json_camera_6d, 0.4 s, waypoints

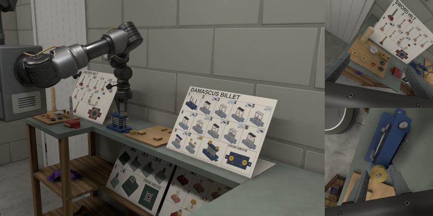R -199 26 1599, -1 97 22, 15 -22 96, 41. L -838 -270 1706, 59 53 61, 79 -23 -57, 110. Base. Camera 1306, 1 -97 -23
{"right": {"position": [-0.199, 0.026, 1.599], "rotation": [-0.988, -0.043, 0.146, 0.152, -0.219, 0.964], "gripper": 0.041}, "left": {"position": [-0.838, -0.270, 1.706], "rotation": [0.160, -0.820, 0.549, 0.792, -0.225, -0.567], "gripper": 0.110}, "base": [0.000, 0.000, 0.000]}

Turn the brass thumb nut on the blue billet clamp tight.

{"right": {"position": [-0.199, 0.026, 1.598], "rotation": [-0.994, -0.035, 0.103, 0.108, -0.221, 0.969], "gripper": 0.041}, "left": {"position": [-0.838, -0.270, 1.706], "rotation": [0.160, -0.820, 0.549, 0.792, -0.225, -0.568], "gripper": 0.110}, "base": [0.000, 0.000, 0.000]}
